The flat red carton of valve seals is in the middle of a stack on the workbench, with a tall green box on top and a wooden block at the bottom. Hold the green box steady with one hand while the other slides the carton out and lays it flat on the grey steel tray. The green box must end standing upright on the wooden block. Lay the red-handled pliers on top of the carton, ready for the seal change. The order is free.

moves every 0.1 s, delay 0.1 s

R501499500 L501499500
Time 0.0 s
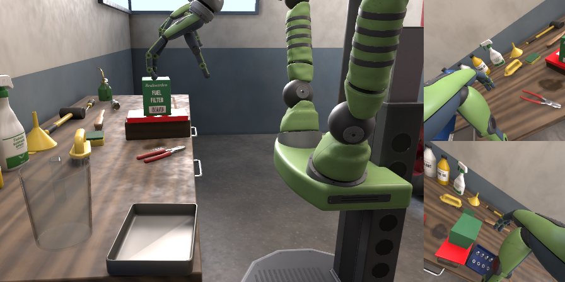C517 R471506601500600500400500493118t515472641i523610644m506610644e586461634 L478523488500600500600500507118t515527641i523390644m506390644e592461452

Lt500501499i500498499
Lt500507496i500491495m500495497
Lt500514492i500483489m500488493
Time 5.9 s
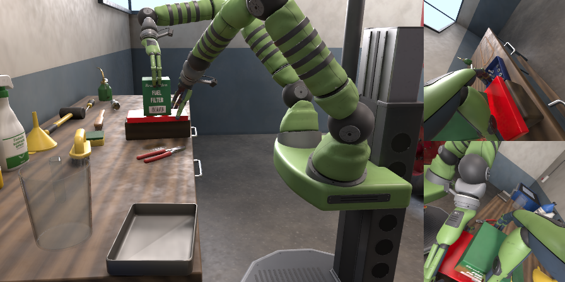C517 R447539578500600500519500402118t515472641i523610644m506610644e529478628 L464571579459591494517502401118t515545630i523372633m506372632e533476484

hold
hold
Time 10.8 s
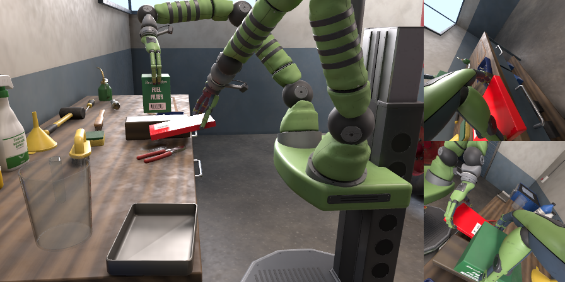C517 R447537578500600500519500402095t515489646i523599644m506599644e529478628 L488570549459591494517502401118t516526641i523385640m506385641e559464465

L502498491500498501500
R502498500 L502496481500497501500
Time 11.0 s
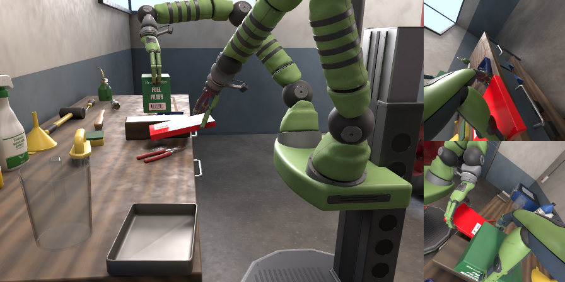C517 R447537578500600500519500402095t515489646i523599644m506599644e529478628 L488570549459591494517502402118t516527641i523385640m506385641e559464465

R502502500 L504494463500493501500
R502507499 L505493448500491500500
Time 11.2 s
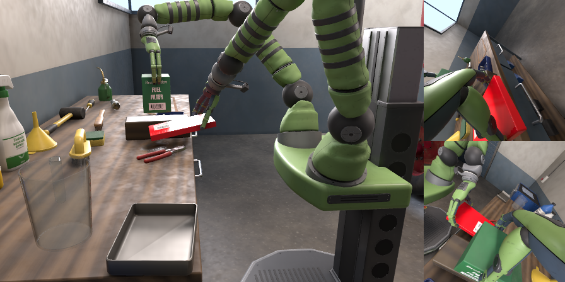C517 R447537578500600500519500402095t515489646i523599644m506599644e529477628 L488570546458591494519502402118t516527641i523385640m506385641e561463465

R501512499 L506493438500488500500
R501514499t503525503m499489499 L506493436500488500500t500479506m500510501
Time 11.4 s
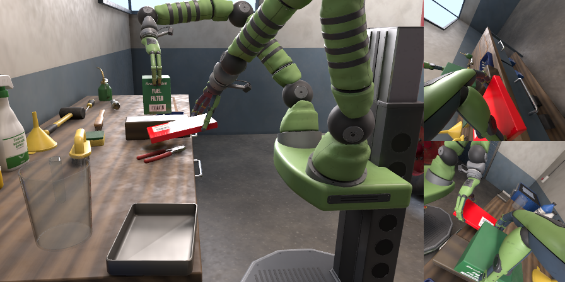C517 R448538578500600500519500402095t515489646i523599644m506599644e529478628 L489569537459591491525502403118t516527641i523385640m506385641e566463460

R501511500 L506493445499489500500
R501507500 L505494456499492500500
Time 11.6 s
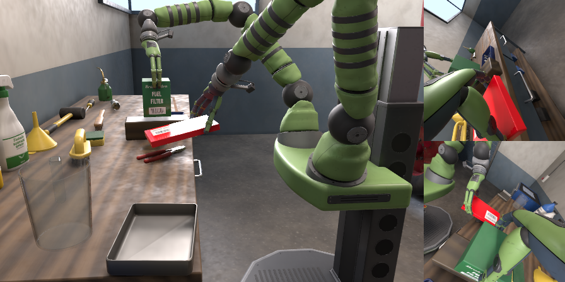C517 R447541578500600500519500402095t515489646i523599644m506599644e529478628 L489568526459591489532502405118t516527641i523385640m506385641e573462455

R501504500 L504495465499493500500
R501503500 L503495468500494500500
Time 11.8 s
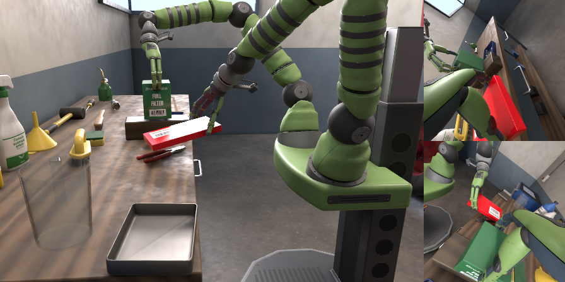C517 R447543578500600500519500402095t516489646i523599644m506599644e529478628 L490567519460591486536502407118t516527641i523385640m506385641e579462453

R501502500 L503495467500494500500
R501502500 L503496465500494500500
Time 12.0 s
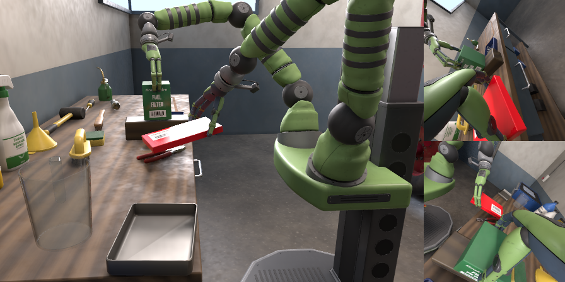C517 R447544578500600500519500402095t516489646i523599644m506599644e529478628 L490567513461591485540502408118t516527641i523385640m506385641e583462452

R501502500 L503495462500493501500
R501503500 L502495460500493501500
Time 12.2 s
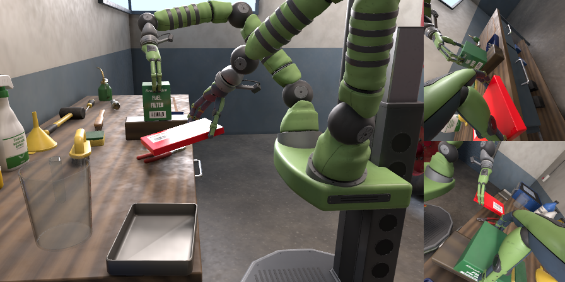C517 R447544578500600500519500402095t516489646i523599644m506599644e529478628 L491566507462591483543501410118t516527641i523385640m506385641e587461453

L501495451500491501500t499480506
Rt500525503 L500497441500489500500
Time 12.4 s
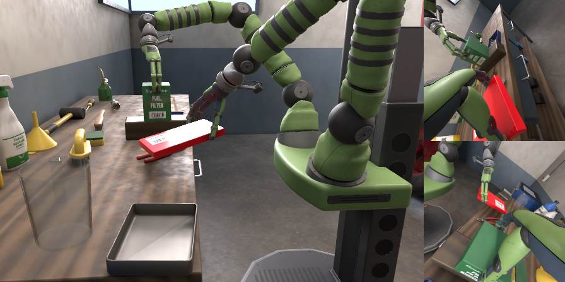C517 R447544578500600500519500402095t516489646i523599644m506599644e529478628 L491565500462591482547502412118t516527641i523385640m506385641e592461453

L499498433499488500500
L497499431499487500500
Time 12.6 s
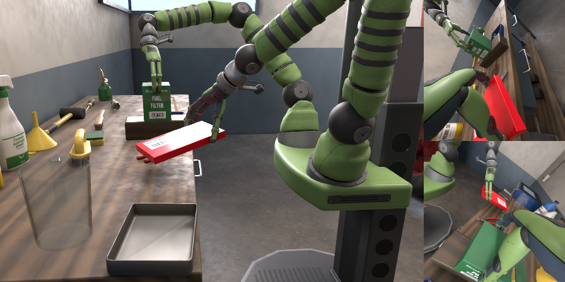C517 R447545578500600500519500402095t516489646i523599644m506599644e529478628 L491565490463591480553502415118t515527641i523386641m506385641e596461453

L495500430499487500500
L493501430500487500500
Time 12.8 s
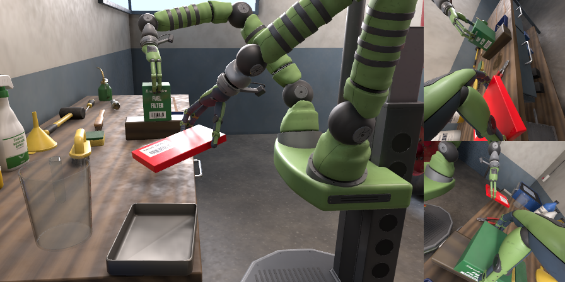C517 R447545578500600500519500402095t515489645i523599644m506599644e529478628 L490565478465591477559502419118t514528641i523386641m506385641e599461452

L492502430500487500500
R501501501 L492503431499487500500
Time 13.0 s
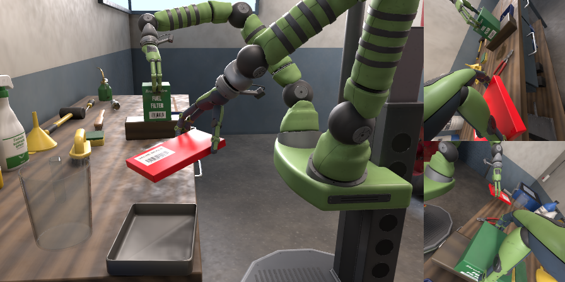C517 R447545578500600500519500402095t515489645i523599644m506599644e528478628 L489565466467591474565502424118t514528641i523386641m506385641e600461451

L491503431499486501500
L491502431499486501500
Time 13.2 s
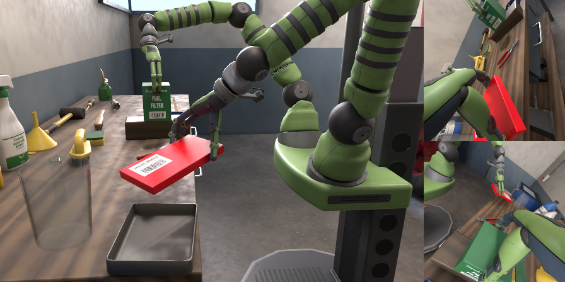C517 R447545578500600500519500402095t515489645i523599644m506599644e528478628 L487566454469591472570502429118t514528641i523386641m506385641e599462450

L491502432499487501500
L492502432499487500500
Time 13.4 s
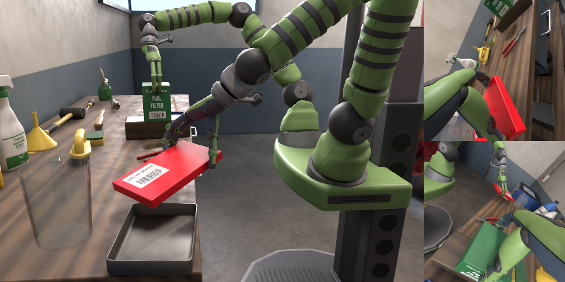C517 R447545578500600500519500402095t515489645i523599644m506599644e529478629 L485566443471591469576502435118t514528641i523386641m506385641e598462449

L491502432499487500500
L491502432499487500500
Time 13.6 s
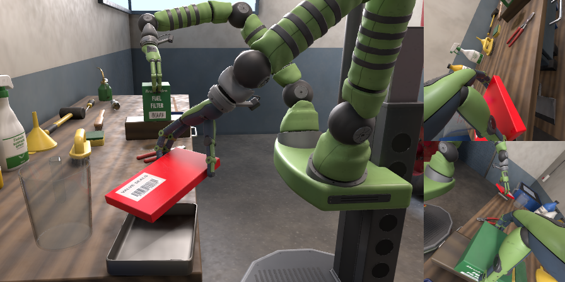C517 R447545578500600500519500402095t515489645i523599644m506599644e529478629 L484567431474591467581502441118t514528641i523386641m506385641e595462448

L492505437499488500500t502480506i500518504m500509501
L493509445499489500500
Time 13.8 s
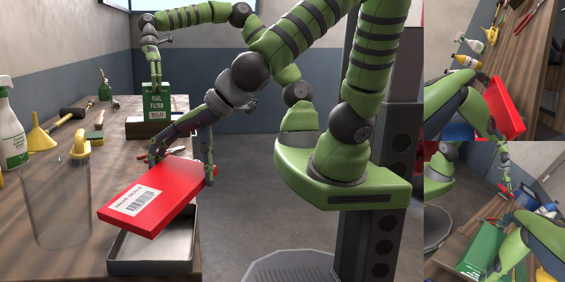C517 R447545578500600500519500402095t515489645i523599644m506599644e529478629 L482568419477591465585502447118t514528641i523386641m506385641e592463446

L496517461499492501500
L498524478
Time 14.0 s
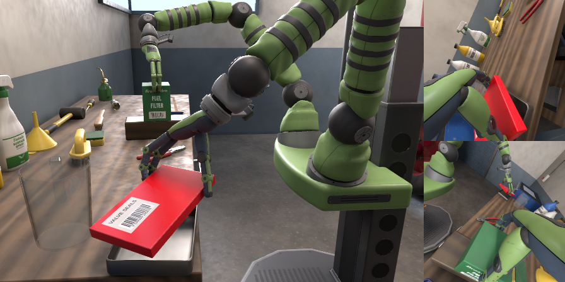C517 R447545578500600500519500402095t514489645i523599644m506599644e529478629 L481569410479591464588501452118t515528641i523386641m506386641e587464445

L500526491
L501523498
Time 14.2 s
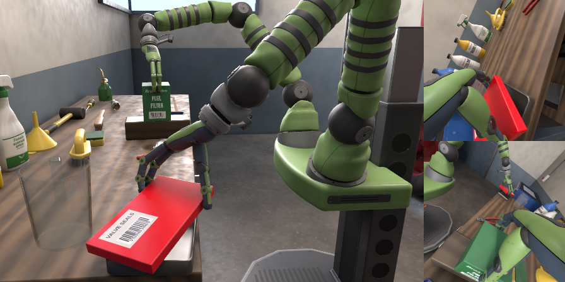C517 R447545578500600500519500402095t514489645i523599644m506599644e529478629 L480574406479591463589502455118t515528641i523386641m506386641e583465443

L501518500
L501515501500500500500
